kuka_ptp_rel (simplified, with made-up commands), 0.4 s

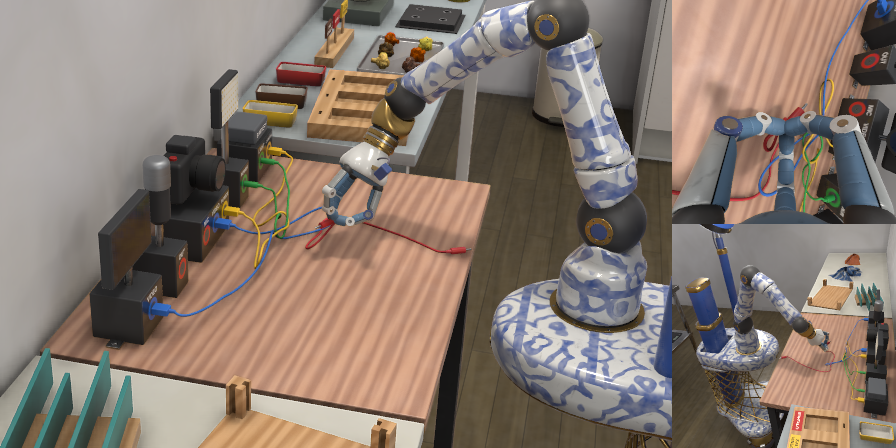R joints 21 18 2 115 52 48 -51, 528 -7 68, 36 50 -79, 93 -17 32, 1, tips 0 -5 134, 7 4 131, -8 8 134. Torso joints 409. Base. Camera 135 1695 989, 20 -86 -47, -97 -24 3

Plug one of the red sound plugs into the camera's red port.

PTP_REL {A1 -6.05, A2 -1.58, A3 1.42, A4 2.63, A5 6.72, A6 -15.53, A7 12.46}
GRIP(0.7)
SET_index({index_x -0.1, index_y -0.9, index_z -0.7})
SET_middle({middle_x 1.1, middle_y 0.0, middle_z 0.0})
